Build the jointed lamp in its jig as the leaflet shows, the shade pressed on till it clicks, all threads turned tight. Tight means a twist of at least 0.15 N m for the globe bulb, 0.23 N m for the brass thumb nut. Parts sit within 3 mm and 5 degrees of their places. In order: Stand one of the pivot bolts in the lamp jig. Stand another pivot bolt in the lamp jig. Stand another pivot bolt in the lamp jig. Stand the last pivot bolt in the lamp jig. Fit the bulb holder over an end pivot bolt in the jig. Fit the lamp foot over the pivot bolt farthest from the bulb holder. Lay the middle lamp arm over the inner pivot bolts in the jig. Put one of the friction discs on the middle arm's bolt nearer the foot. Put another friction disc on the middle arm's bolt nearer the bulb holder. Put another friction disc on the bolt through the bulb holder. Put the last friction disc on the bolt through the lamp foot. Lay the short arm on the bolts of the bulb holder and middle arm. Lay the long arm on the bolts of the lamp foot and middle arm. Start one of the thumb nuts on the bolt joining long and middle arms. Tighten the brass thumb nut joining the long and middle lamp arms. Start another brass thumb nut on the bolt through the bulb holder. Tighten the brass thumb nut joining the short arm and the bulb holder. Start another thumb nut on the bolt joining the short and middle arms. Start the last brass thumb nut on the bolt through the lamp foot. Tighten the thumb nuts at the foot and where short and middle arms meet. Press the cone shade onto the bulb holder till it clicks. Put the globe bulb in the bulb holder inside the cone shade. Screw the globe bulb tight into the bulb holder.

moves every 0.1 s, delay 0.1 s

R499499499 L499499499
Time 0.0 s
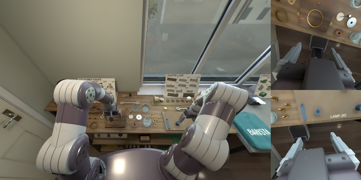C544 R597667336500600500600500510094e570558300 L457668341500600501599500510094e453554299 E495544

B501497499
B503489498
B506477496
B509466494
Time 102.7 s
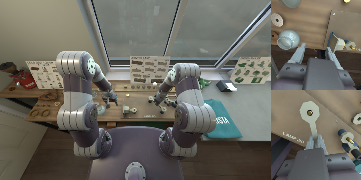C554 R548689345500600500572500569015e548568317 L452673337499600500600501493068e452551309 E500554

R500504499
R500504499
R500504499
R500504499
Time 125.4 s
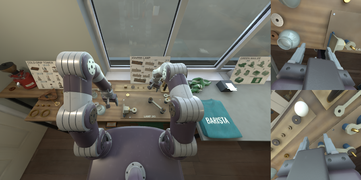C554 R542681385507599508582499443050e542579328 L452673337499600500600501493068e452551308 E500554

R484514546502515500500
R486521542502514500500
R490524530502512500500
R496523515502509500500
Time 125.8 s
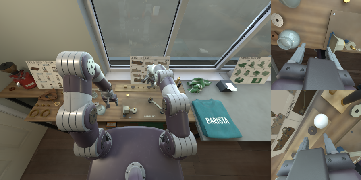C554 R535689402509599507569499427050e537599338 L452673336499600500600501493068e452551308 E500554

R499515505502505500500
R500506500
R501501499
hold
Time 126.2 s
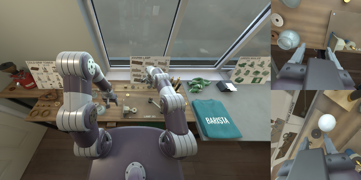C554 R535693404510599508565500424050e537603339 L452673337499600500600501493068e452551308 E500554

hold
hold
R501505499
R501511499
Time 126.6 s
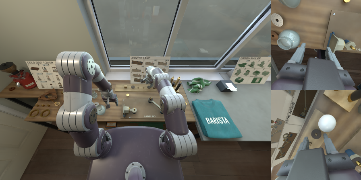C554 R535694404510599508565500424050e537604339 L452673337499600500600501493068e452551308 E500554

R501515499
R501516500
R501514500501500500500
R501511499
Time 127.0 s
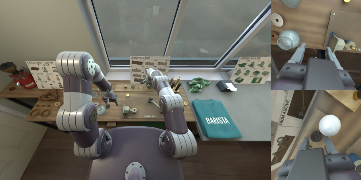C554 R535701405510599508565500424050e537610340 L452673337499600500600501493068e452551308 E500554

hold
R500500499
hold
hold
R500499499500500500460
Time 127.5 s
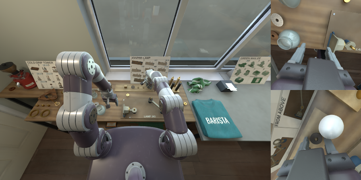C554 R535703405510599509565500424050e537611340 L452673337499600500600501493068e452551308 E500554

R500499499500500500460
R500499499500500500460
R500499499500500500490
R500499499500500500490
R500499499500500500490
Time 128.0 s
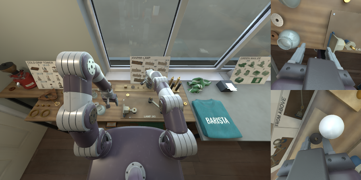C554 R535703405510599509565500424040e537611340 L452673337499600500600501493068e452551308 E500554

hold
hold
R501499498
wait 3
R500491499
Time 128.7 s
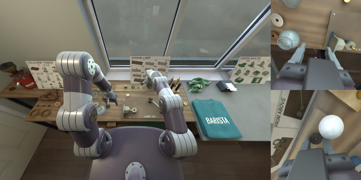C554 R535703405510599509565500424040e537611340 L452673337499600500600501493068e452551308 E500554

R500481499
R500468499
R500460498
R502454497500499500500
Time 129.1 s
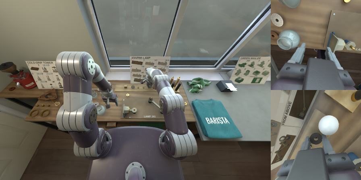C554 R535693405510599509565501424040e537601338 L452673336499600500600501493068e452551308 E500554

R506455492500497500500
R517465481499493500500
R527478468499489500500
R533489461499487500500
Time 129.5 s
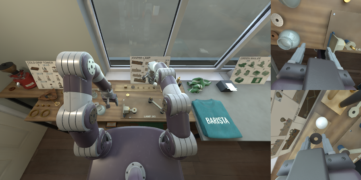C554 R540677399509599511571501430040e542583332 L452673337499600500600501493068e452551308 E500554

R535495460499487499500
R535498460499487499500
R535499459499487500500
R535500459499488500500
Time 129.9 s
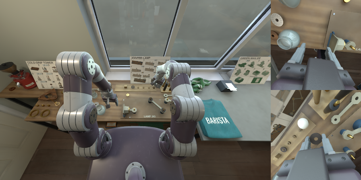C554 R555675383507599513583501445040e550571323 L452673337499600500600501493068e452551309 E500554

R534501460499488499500
R532505462499488499500
R529508467499489500500
R521511476499492500500
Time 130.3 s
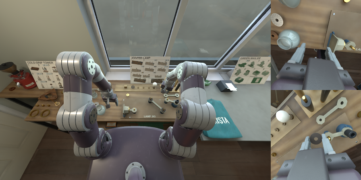C554 R569677368505599513592501460040e559567316 L452673337499600500600501493068e452551309 E500554

R511512486499495499500
R504508494499497499500
hold
hold
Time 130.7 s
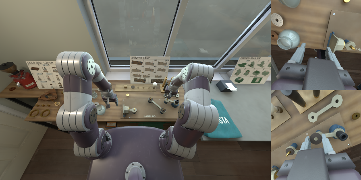C554 R573681363504599512594500467040e561568316 L452673337499600500600501493068e452551309 E500554

R500499498
hold
R500501494
R500503490500500499500
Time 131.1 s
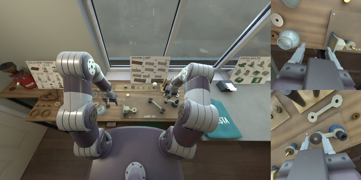C554 R574681363504599512594500467040e561568316 L452673337499600500600501493068e452551309 E500554

R501506488
R501508489
R500509494
R499509497
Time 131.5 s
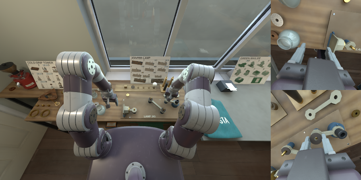C554 R574684358505599512594499467040e562569316 L452673337499600500600501493068e452551309 E500554

R499506499
hold
R500499499
hold
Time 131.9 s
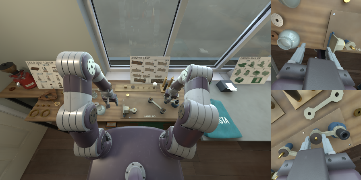C554 R574687358505599512594499467040e562570317 L452673337499600500600501493068e452551309 E500554

hold
R500501499
R500504499
R500505499
R500505499
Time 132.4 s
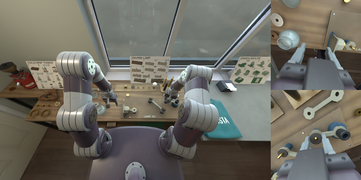C554 R574688358505599512594499467040e562571317 L452673337499600500600501493068e452551309 E500554

R499505499
R499504500
R499505499
R499505498
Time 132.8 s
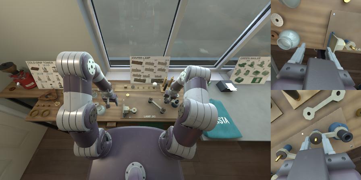C554 R574691359505599512594499467040e562573319 L452673337499600500600501493068e452551309 E500554

hold
R500499499
R500499499500500500500
hold
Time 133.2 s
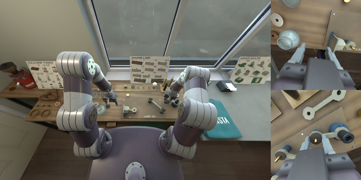C554 R574691359505599512594499467040e562574319 L452673337499600500600501493068e452551309 E500554

hold
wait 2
R499499499500500500510
hold
hold
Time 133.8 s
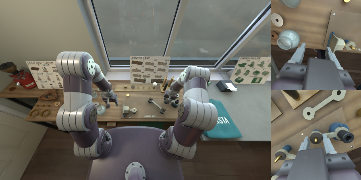C554 R574691358505599513594499467050e562574319 L452673337499600500600501493068e452551309 E500554

R500499499
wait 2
R500493499500502500500 L504499506501500500482
R501486500500506500500 L510499516501501500500
R506481505500514502500 L516499527502501500500
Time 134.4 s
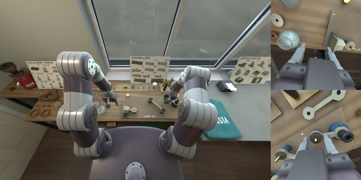C554 R574689358506599512594499465050e562572318 L453673339499600501600501493050e453552310 E500554

R511481511499522503500 L522499537503501499500
R517487517498528504500 L526500543503502499500
R522494522499530504486 L527500546503502499500
R523501523500530504500 L528501547504502499500
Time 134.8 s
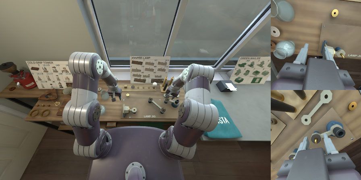C554 R580683364504600509576502435049e565572319 L463673355499600504600501491050e459557317 E500554

R523505523500531504500 L528502547504502499500
R521509521501531504500 L527503546504502499500
R519514519501530503500 L527504546504502499500
R514520515502528503500 L527507546504502499500
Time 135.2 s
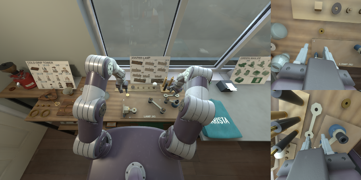C554 R589686374502600507539506408036e571581325 L474675375500600508599501488050e465567325 E500554

R509523510502525503500 L527511545504502499500
R504519504502520502500 L526515544505502499500
R501513501502513501500 L524520542505502499500
R499506499502506500500 L520527535504501499500
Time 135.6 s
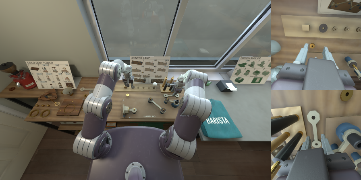C554 R592695378500600508506508400036e574589327 L486681394501599512599501485050e471584333 E500554

L515532527504501499500
L509529517504502499500
L503521507
L500511501
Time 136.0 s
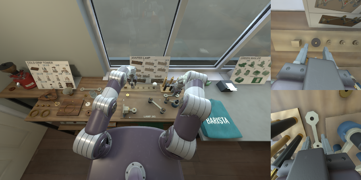C554 R592696378500600509503509400036e574590327 L492693404502599516599501483050e474601337 E500554

hold
hold
hold
hold
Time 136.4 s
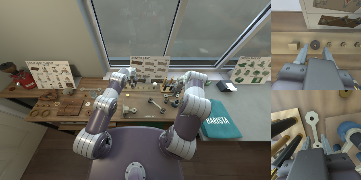C554 R592696378500600509503509400036e574590327 L492695405502599517599501483050e474601337 E500554

hold
L498499499
R498498499 L497499498
hold
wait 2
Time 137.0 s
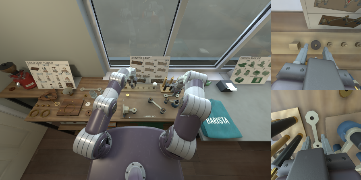C554 R592696378500600509503509400036e574589327 L491695404502599517599501483050e473601337 E500554

L499504499
L499510498501500499500
L499515498
L499517499
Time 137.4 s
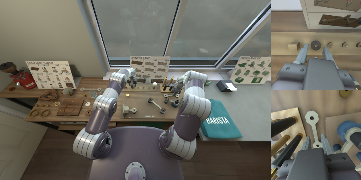C554 R592696378500600509503509400036e573589327 L491698404503598517599500483050e473604338 E500554

L499515500
L500510500
hold
hold
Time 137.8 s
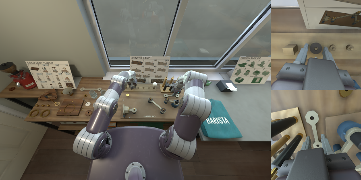C554 R592696378500600509503509400036e573589327 L492704404503598517599500483050e473608338 E500554

L499499499
hold
hold
L499499499500500500460
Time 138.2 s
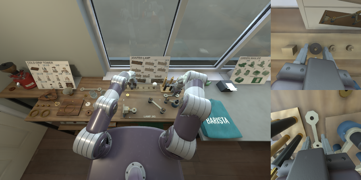C554 R592696378500600509503509400036e573589327 L492704405503598518599500483050e473609338 E500554

L499499498500500500460
L499499498500500500461
hold
hold
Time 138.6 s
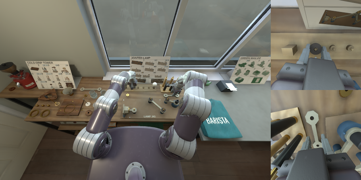C554 R592696378500600509503509400036e573589327 L491704404503598517599500483039e473609338 E500554

hold
L499491499
L499482498
L499470492500501500500
L500463484500502500500
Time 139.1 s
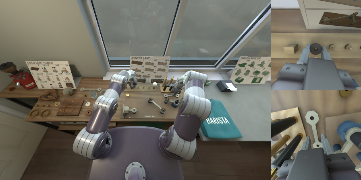C554 R592696378500600509503509400036e574589327 L491699404503598518599500483039e473601337 E500554

L501463471499503500500
L502469460499503500500
R500499499500500500500 L502476453499503500500
L502482450499504500500
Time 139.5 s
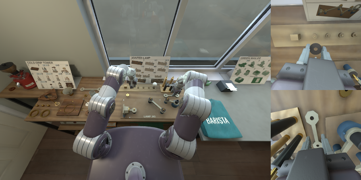C554 R592696378500600509503509400036e574590327 L493685392504598519598500479039e474579329 E500554

L502488448499504500500
L503491448499503500500
L503493448498503500500
L502495447498504501500
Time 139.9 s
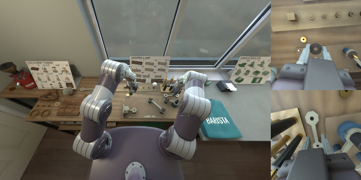C554 R592696378500600509503509400036e574590328 L494680371505598518597500474039e475566319 E500554

L502497447499504501500
L503499447499503500500
L503501450499503500500
L502503455500503500500
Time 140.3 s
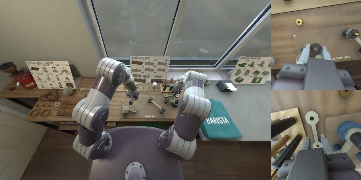C554 R592696378500600509503509400036e574590328 L496679349505598518595501469039e478559309 E500554

L501507467
L500509480499501500500
L499507490499501500500
R499499500
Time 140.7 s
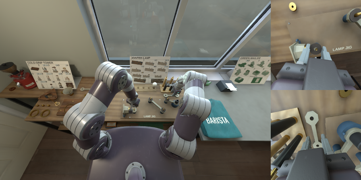C554 R592696379500600509503509400036e574590328 L497682338505598517594501467039e479560305 E500554

hold
hold
L500501494
L500503489
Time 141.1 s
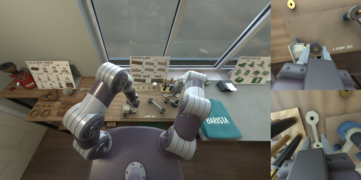C554 R592696378500600509503509400036e574590328 L497682337506598517594500466039e479561304 E500554

L500507488
L500509489
L499510493
L499510497
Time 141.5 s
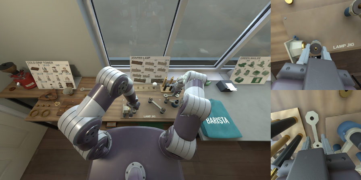C554 R592696379500600509503509400036e574590328 L497685333505598517594501466039e479564302 E500554

hold
L499501499500500500500
hold
hold
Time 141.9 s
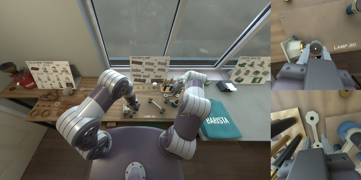C554 R592696378500600509503509400036e574590328 L497688333505598516594500466039e479566302 E500554

L499500499
L499503499
L499505499
L499505500
L499505499
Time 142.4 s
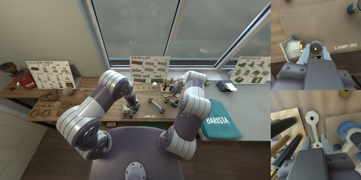C554 R592696378500600509503509400036e574590328 L497689333505599516594500466039e479567302 E500554

L499505499
L499504499
L499504499
L499504499
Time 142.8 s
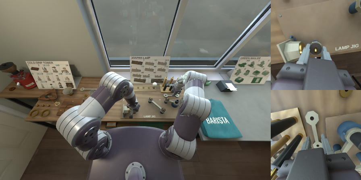C554 R592696378500600509503509400036e574590328 L497692333505599516594500466039e479570302 E500554

L499499499
hold
hold
hold
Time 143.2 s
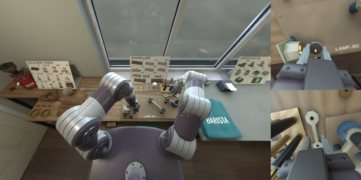C554 R592696379500600509503509400036e574590328 L497692333505599516594500466039e479570302 E500554

hold
hold
L499500499500500500511
hold
L499499499
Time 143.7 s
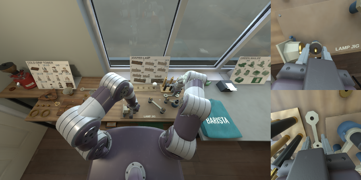C554 R592696379500600509503509400036e574590328 L497692333505599516594501466050e479570302 E500554

R499503500 L499493499
R499509501 L499485499
R500514501 L497475499
R500517501 L494467499498500501500
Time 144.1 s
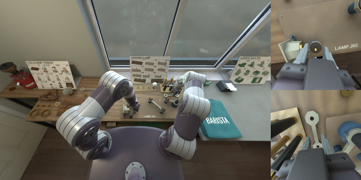C554 R592699379500600509503509400036e574593329 L497688333505598517594500466050e479564301 E500554

R499516501 L482466500496500501500
R499512501 L467471501495500501500
R499507500 L456478503495500502500
L450484503495500502500
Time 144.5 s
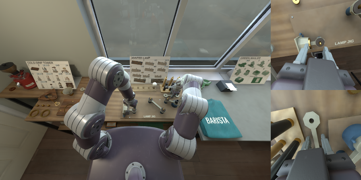C554 R592706380500600509503509400036e574598330 L487674333504599512594500466050e471551304 E500554

L448490504495500502500
L447494505495500502500
L448498505495500502500
L451500504496500502500
